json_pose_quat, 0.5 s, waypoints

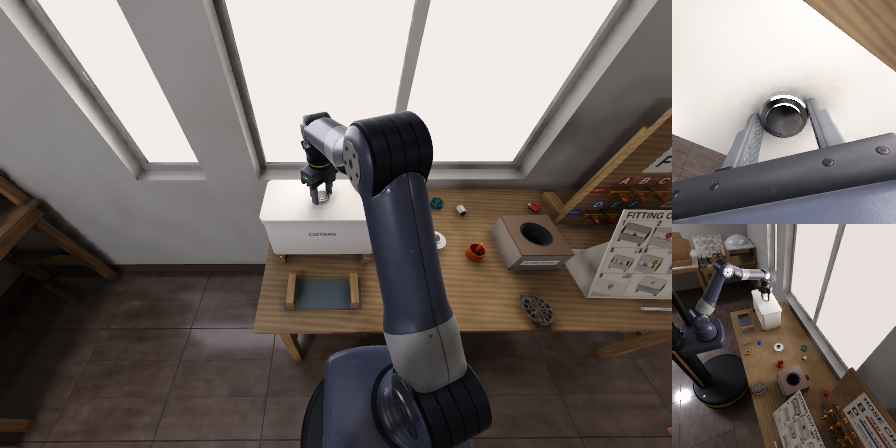R 588 199 243, -1 -1 -100, 75 -67 0, 49. Base. Camera 18 155 802, 63 0 -78, 0 -100 0
{"arm": {"position": [0.588, 0.199, 0.243], "rotation": [0.003, 0.912, 0.409, -0.004], "gripper": 0.049}, "base": [0.000, 0.000, 0.000]}

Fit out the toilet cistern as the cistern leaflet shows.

{"arm": {"position": [0.586, 0.199, 0.258], "rotation": [0.000, 0.914, 0.406, 0.003], "gripper": 0.062}}
